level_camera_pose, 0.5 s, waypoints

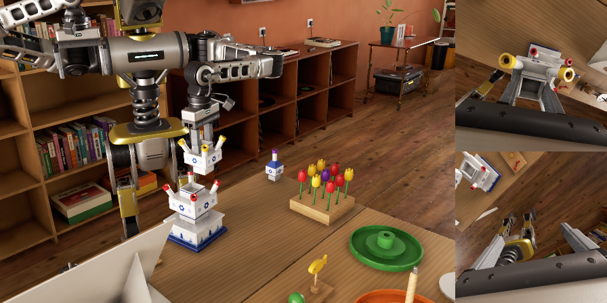R -420 269 1214, 0 100 0, -94 0 -33, 110. L -85 470 1117, 0 100 1, -57 0 -82, 42. Base. Camera 1505, -1 40 92, 100 3 0
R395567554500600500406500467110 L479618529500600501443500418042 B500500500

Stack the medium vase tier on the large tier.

L470623521500600500440500420032
